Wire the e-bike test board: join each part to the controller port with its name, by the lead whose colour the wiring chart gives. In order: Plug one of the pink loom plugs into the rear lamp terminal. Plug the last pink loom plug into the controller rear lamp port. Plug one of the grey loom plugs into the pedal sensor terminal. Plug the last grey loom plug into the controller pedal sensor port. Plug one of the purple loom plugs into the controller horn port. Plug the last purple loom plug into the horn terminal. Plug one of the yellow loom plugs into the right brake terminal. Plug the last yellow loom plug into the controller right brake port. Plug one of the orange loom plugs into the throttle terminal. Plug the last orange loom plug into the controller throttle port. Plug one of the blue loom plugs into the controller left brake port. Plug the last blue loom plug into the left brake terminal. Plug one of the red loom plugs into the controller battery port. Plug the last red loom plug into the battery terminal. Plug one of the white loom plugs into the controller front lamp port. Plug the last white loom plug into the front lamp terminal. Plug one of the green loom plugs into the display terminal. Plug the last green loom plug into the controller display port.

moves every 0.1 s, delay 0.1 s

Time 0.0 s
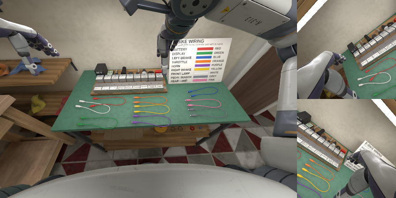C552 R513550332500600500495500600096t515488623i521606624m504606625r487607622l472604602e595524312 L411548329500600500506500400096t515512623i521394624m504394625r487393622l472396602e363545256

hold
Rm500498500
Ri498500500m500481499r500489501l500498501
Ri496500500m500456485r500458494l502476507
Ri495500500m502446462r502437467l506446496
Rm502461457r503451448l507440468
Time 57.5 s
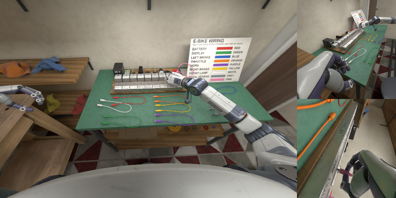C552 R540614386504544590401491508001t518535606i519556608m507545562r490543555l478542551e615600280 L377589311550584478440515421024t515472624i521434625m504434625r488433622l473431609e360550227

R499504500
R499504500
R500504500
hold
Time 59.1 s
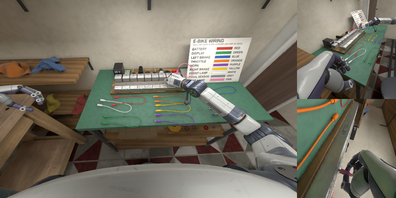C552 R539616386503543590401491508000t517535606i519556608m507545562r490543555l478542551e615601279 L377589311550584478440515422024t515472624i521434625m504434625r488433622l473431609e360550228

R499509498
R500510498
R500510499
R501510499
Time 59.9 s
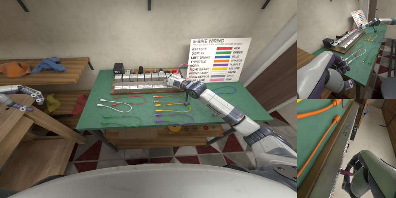C552 R539618385503542590401491508000t515535606i519556608m507545562r490543555l478542551e615602279 L377590311550584478440515422024t515472624i521434625m504434625r488433622l473431609e360550228

R501509500
R501510499
R501511500
R501512500
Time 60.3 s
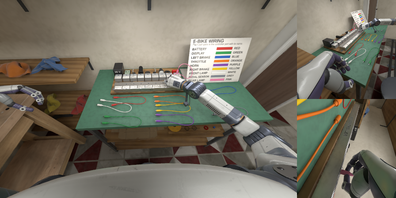C552 R539618385503542591401491508000t515535606i519556608m507545562r490543555l478542551e614602279 L377590311550584478440515422024t515472624i521434625m504434625r488433622l473431609e360550228

hold
hold
R501509500
R501507500t507519488
R501504500
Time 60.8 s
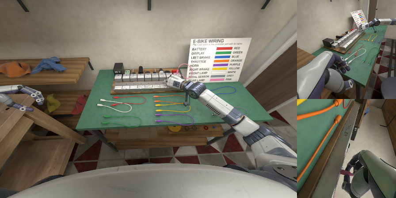C552 R539618385503543590401491508000t515535606i519556608m507545562r490543555l478542551e614602279 L377590311550584478440515422024t515472624i521434625m504434625r488433622l473431609e360550228

R501502499
R501500499
R501498499
R501498499
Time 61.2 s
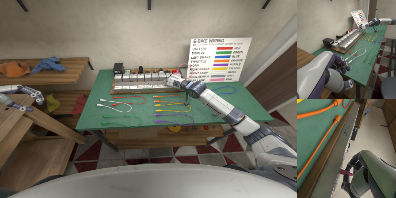C552 R539618385503543590401491508001t517535606i519556608m507545562r490543555l478542551e615601279 L377589311550584478440515421024t515472624i521434625m504434625r488433622l473431609e360550227

hold
hold
Rt502511494i502490494
Rt499500500i500499500
Rt500498500i500502500
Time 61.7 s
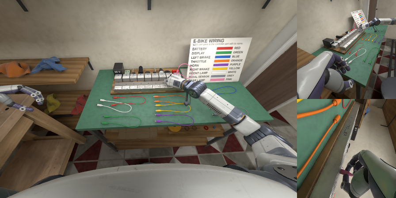C552 R539617385504543590401491508001t517535606i519556608m507545562r490543555l478542551e615601279 L377589311550584478440515421024t515472624i521434625m504434625r488433622l473431609e360550227

Rt500495501i500504500
Rt500492500i499510499m500499503r500499502l500499501
Rt500493501i499510499m500499506r500498506l501498505
Rt500498500i499505500r500499504l500499503
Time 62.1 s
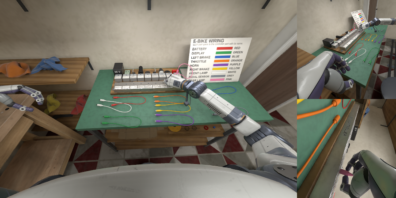C552 R539617385504543590401491508012t517528607i518564608m507544564r490542557l478542551e615601279 L377589311550584478440515421024t515472624i521434625m504434625r488433622l473431609e360550227

Rm500500506r500497504l501498505
R500498495t500501499i500499500m500500506r500499505l500500503
R500494485499501500500l500500502
R500485476496503503500m500500503r500501503l500500502
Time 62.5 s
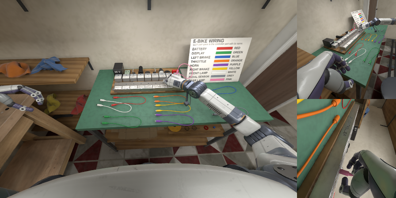C552 R539617384503543590401491508014t517527606i517567608m507544572r490540563l478540557e615601277 L377589311550584478440515421024t515472624i521434625m504434625r488433622l473431609e360550227

R501473470492507508500r500500502
R506468471488511512500l501499502
R513473474484513515500
R520482478482515516500
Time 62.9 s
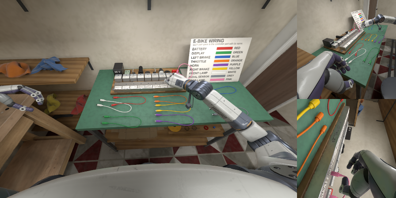C552 R541607373507554584404482520013t517527606i517567608m507544574r490540566l479539559e617603272 L377589311550584478440515421024t515472624i521434625m504434625r488433622l473431609e360550228

R525488480482516517500
R528493480482516517500
R531495479482515517500
R535498478481515517500e516490476
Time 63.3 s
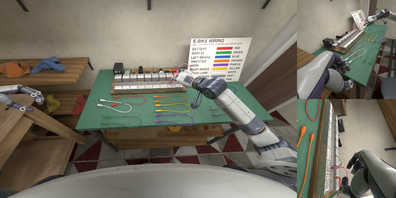C552 R551604364508575566416469545013t517527606i517567608m507544574r490540566l479539559e622601265 L377589311550584478440515421024t515472624i521434625m504434625r488433622l473431609e360550227

R539501477481516517500
R542505476481516517500
R544506475481516517500
R546508474481516518500
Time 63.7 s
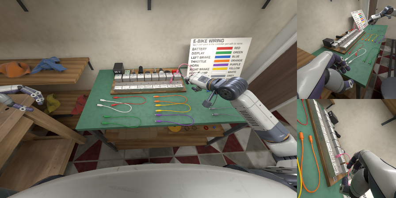C552 R566605354500590544436466569013t517527606i517567608m507544574r490540566l479539559e629595253 L377590311550584478440515421024t515472624i521434625m504434625r488433622l473431609e360550227

R548510474481516517500e510489459
R550513473481516517500e502499460
R552514472481516517500e496507462
R553517471481516517500
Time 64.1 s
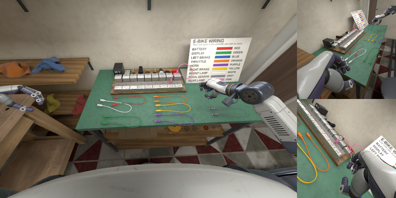C552 R584609343485596522460473588013t517527606i517567608m507544574r490540566l479539559e631593237 L377590311550584478440515421024t515472624i521434625m504434625r488433622l473431609e360550227

R554519471481516517500
R551524473482515516500
R546530476484513515500
R537532480487510512500
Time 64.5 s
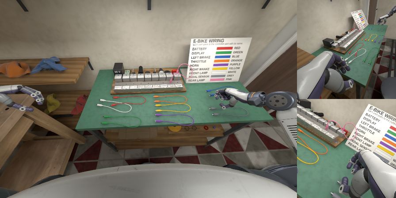C552 R603617332466594504484490598013t517527606i517567608m507544574r490540566l479539559e628597227 L377589311550584478440515421024t515472624i521434625m504434625r488433622l473431609e360550228

R527530486490507508500
R516522491494505504500
hold
hold
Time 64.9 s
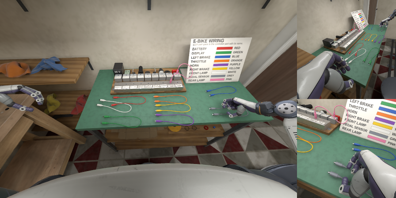C552 R612627326456590497494500600013t517527606i517567608m507544574r490540566l479539559e626599224 L377589311550584478440515421024t515472624i521434625m504434625r488433622l473431609e360550227

R500500500
hold
R499501500
R494501500
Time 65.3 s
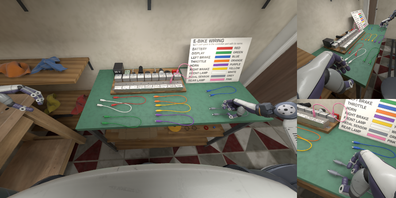C552 R612627326456590497494500600013t517527606i517567608m507544574r490540566l479539559e626599224 L377589311550584478440515421024t515472624i521434625m504434625r488433622l473431609e360550227

R487503499
R480505498
R478509497
R484513498
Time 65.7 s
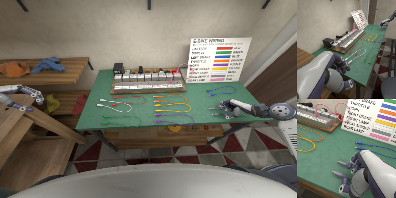C552 R606629325457590497494500600013t517527606i517567608m507544574r490540566l479539559e624600222 L377589311550584478440515422024t515472624i521434625m504434625r488433622l473431609e360550227

R492516499
R498515499
R500511500
R500509498
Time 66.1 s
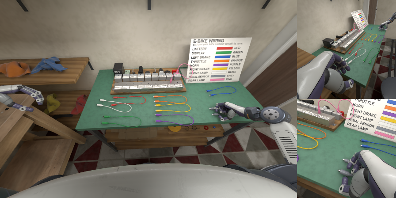C552 R604634325456590497494500600013t517527606i517567608m507544574r490540566l479539559e623602221 L377589311550584478440515422024t515472624i521434625m504434625r488433622l473431609e360550227

R500508496
R500506496
hold
hold
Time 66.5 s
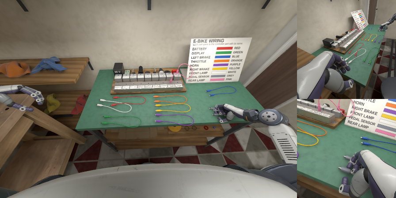C552 R604636324457590497494500600013t517528606i517567608m507544574r490540566l479539559e622603220 L377589311550584478440515422024t515472624i521434625m504434625r488433622l473431609e360550228

Rt500504500i500495500
hold
Ri500495500
Rt500502500i501495500
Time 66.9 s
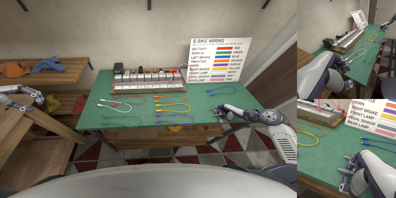C552 R604636324457590497494500600008t518531606i518563608m507544574r490540566l479539559e622603220 L377589311550584478440515422024t515472624i521434625m504434625r488433622l473431609e360550228

Rt500502500i501495500
Rt500502500i501495500
Rt500503500i500495500
Rt500500501i499500500
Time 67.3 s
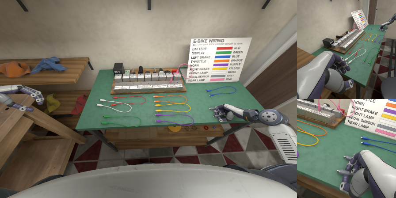C552 R604636324457590497494500600003t518533606i519557608m507544574r490540566l479539559e622603220 L377589311550584478440515422024t515472624i521434625m504434625r488433622l473431609e360550228

Rt501506497i501494496m500500499r500501498l500500499
Rt502513493i503488492m500500497r500500497l500500497
Rt502518489i504483488
R500500500t501513493i503487493m500500497r500500497l501501497
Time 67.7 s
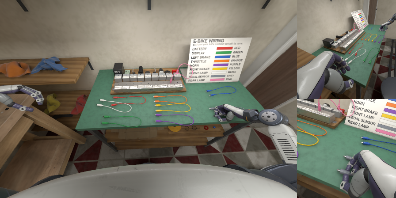C552 R604636324457590497494500600001t518534605i519556607m507544572r491540564l479539557e622603220 L377589311550584478440515421024t515472624i521434625m504434625r488433622l473431609e360550227

Rt500508496i502492496m500500497r500500497
Rt500506497i501494497m500500497r500500497l501501498
Rm500500497r500500497l500500498
Rm500500497l500500498
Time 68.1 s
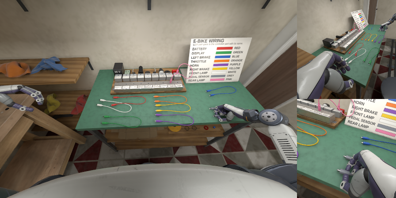C552 R604636324457590497494500600001t518534606i519557607m507544568r491540560l479540554e622603220 L377589311550584478440515422024t515472624i521434625m504434625r488433622l473431609e360550227

Rm500500497r499501497l500500498e496506502
Re484520506
R501500500m500500497l500501498e473533511
Re466537515
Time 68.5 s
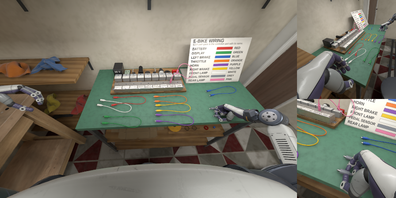C552 R604636324456590497494500600001t518534606i519557607m507544564r490541557l479541552e616610222 L377589311550584478440515422024t515472624i521434625m504434625r488433622l473431609e360550228

Rm500501498r500501499l500501499e465535519
Re464532522
Re465529525
R500497500r500502499e478518519
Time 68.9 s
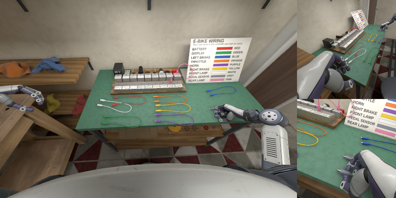C552 R604637324456590498494500600002t518534606i519557607m507545563r490541556l478542551e602623229 L377590311550584478440515422024t515472624i521434625m504434625r488433622l473431609e360550228

R499491500i502493496e496504509
R500478500e510494503
R499465499501499499500i501493497
R497450501502499498500
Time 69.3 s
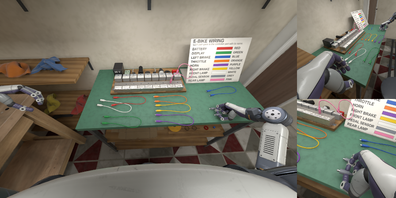C552 R604629324457590498494500600002t518534606i520557607m507545562r490543556l478542551e603623232 L377589311550584478440515422024t515472624i521434625m504434625r488433622l473431609e360550228

R494438502504500496500
R490429505505500494500t500507496i501493496
R485426506506499493500
R482426508506499492500t500509495i502491495
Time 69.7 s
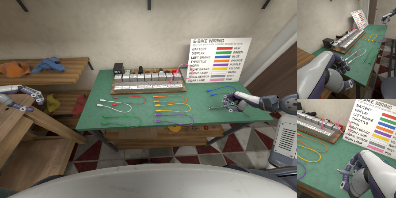C552 R600604325464593503493494600001t518535606i519557607m507545562r490543556l478542551e613616240 L377590311550584478440515422024t515472624i521434625m504434625r488433622l473431609e360550228

R480426510507499492500t500511494i502489494e533465540
R479427511508498490500t501513492i503487492e534456541
R478427511508497490500t501511494i503489494e535445538
R480427510508497489500t501509495i502491495e536432532
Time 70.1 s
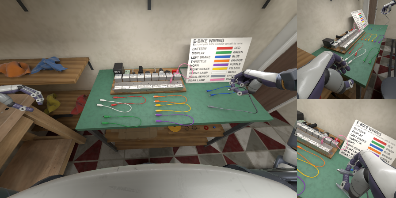C552 R593575330476596512489485598001t518535606i521557607m507545562r490543556l478542551e626599255 L377589311550584478440515422024t515472624i521434625m504434625r488433622l473431609e360550227

R482428509508496489500t501511494i500489494e534422522
R487440506507496490500t502513492i496489493e527428510
R492454504505497493500t502515491i498487492e519441500
R495466502504497495500t504517489i497486491e512454495
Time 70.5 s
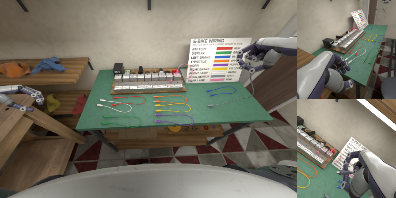C552 R588552333489597519482479596000t516535605i524555607m507545562r490543556l478542551e638571261 L377590311550584478440515422024t515472624i521434625m504434625r488433622l473431609e360550228

R497469502504497496500i498485490e508459494
R497470501504497495500t504515491i501486491e505463497
R496472500503497495500t502510494i502490494m500501499l500501499e500479511
R494472500503497495500t501506497i500494497r500501499
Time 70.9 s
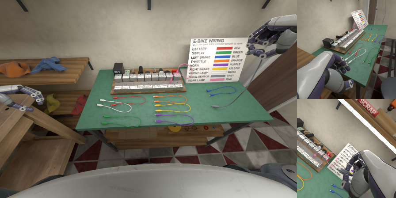C552 R587540333495597523477476594000t518535605i520556607m507545562r490543556l478542551e640557260 L377589311550584478440515422024t515472624i521434625m504434625r488433622l473431609e360550228

R492473500504496496500
R490474500504496495500
R482475499504494493500m500499501r500499500l500499501
R472476497505492490500e486482537
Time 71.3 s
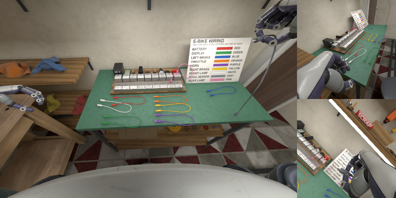C552 R583530333500596528470473592002t518535605i518557608m507545562r490544555l478542550e635555274 L377590311550584478440515422024t515472624i521434625m504434625r488433622l473431609e360550227

R464485497507490488500e489478524 Le501501500
R461494497508490487500e491481517 Le500501501
R459501497507490487500e489486520
R458503497507489487500e487483520
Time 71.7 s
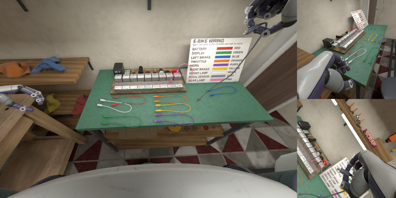C552 R569526332512592538454472584001t518535605i518557608m507545563r490543555l478542551e631548284 L377589311550584478440515422024t515472624i521434625m504434625r488433622l473431609e360550228

R457504497507489487500e484484523
R457505497507489488500
R459510497507490489500
R461518501507490489500
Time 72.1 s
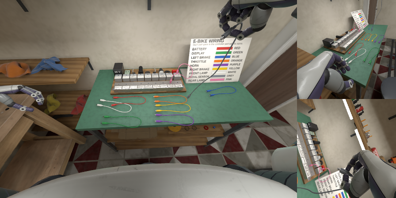C552 R553528331521585548438473574001t518535605i518557608m507545563r490543555l478542551e624543293 L377590311550584478440515422024t515472624i521434625m504434625r488433622l473431609e360550228

R464529523507491489500
R468538549506491489500
R477548566506490489500t501507496i502492495
R487554568506488489500t501509495i502490494r499500500
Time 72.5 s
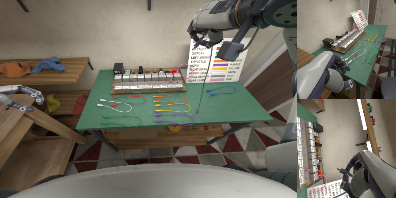C552 R541541346527577558426478563001t518535605i519557608m507545563r490543555l478542551e617550301 L377590311550584478440515422024t515472624i521434625m504434625r488433622l473431609e360550227

R496558563507487489500t501511494i502488493
R501558557508486490500t501513493i502487492
R503558553508484490500t501515491i501485490
R504559552508483490500t503517490i498485489
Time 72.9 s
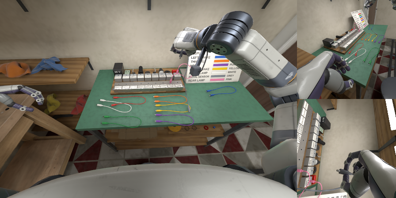C552 R539563369525568569413485547000t517535605i522556607m507545563r489543555l478542551e619564298 L377589311550584478440515422024t515472624i521434625m504434625r488433622l473431609e360550228

R504559551508483490500
R505559549508484491500
R505558547507485492500
R504557545507486493500
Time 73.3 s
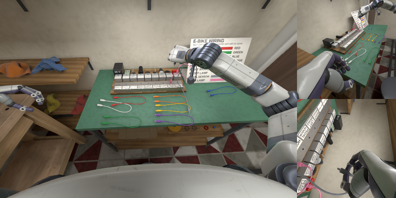C552 R540585388517558580404494526000t518535605i519556607m507545563r489543555l478542551e618573296 L377590311550584478440515422024t515472624i521434625m504434625r488433622l473431609e360550227

R504556544506487494500
R504554542505489495500
R504547538504492496500
R503537531503495498500
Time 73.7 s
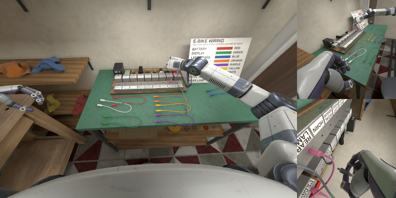C552 R540605404509552585401500510000t518535605i519556607m507545563r489543555l478542551e613577300 L377590311550584478440515422024t515472624i521434625m504434625r488433622l473431609e360550227

R503524522
R502515513
R501508506t502513493i502487493
Rt501508495i501491495m500501499r500501499l501501499
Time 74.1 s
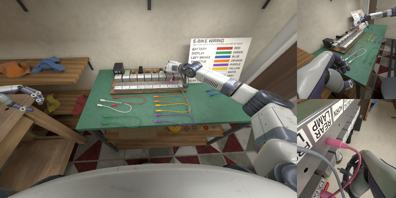C552 R540613411507550586400500508000t518535605i519556607m507545563r489543555l478542551e609577303 L377590311550584478440515422024t515472624i521434625m504434625r488433622l473431609e360550227

Rt501506497i501494497
hold
Rr500500501l500500501
hold
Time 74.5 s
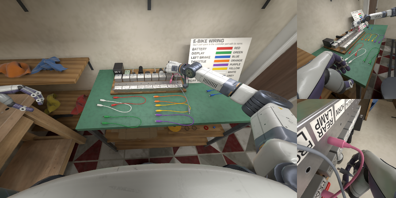C552 R540613411507550586400500508002t519535605i519557608m507546562r490544555l478543550e609578303 L377590311550584478440515422024t515472624i521434625m504434625r488433622l473431609e360550227

R500500501
R500502503501500502500
R500503505501500504500
R501505504500500504500
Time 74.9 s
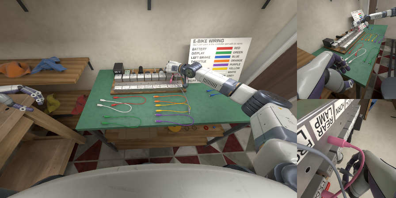C552 R540613412506550586400498509002t519535605i519557608m507546562r490543556l478542551e608578303 L377590311550584478440515422024t515472624i521434625m504434625r488433622l473431609e360550228

R501504503500500503500
R501504502500500502500
R500504501
R500504500
